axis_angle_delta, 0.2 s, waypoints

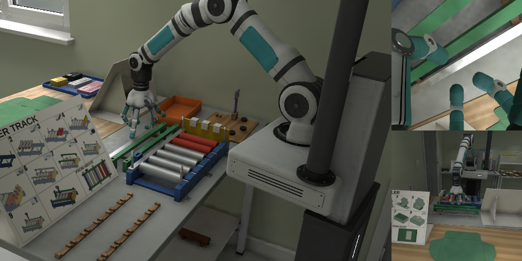R 676 -17 98, 0 0 -100, 98 18 0, 39, tips 0 -28 137, 110 -36 132, 16 22 136, -16 22 137, -113 -36 129. Base. Camera -289 1046 756, 51 -75 -42, -81 -58 7

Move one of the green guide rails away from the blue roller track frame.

position: 0.0 0.0 0.0; gripper: 13.1; thumb: 0.0 -5.3 1.2; index: 0.3 -0.1 -0.3; middle: 3.0 4.2 1.3; ring: -3.0 4.2 1.3; little: 0.1 0.0 0.0
base: 0.0 0.0 0.0
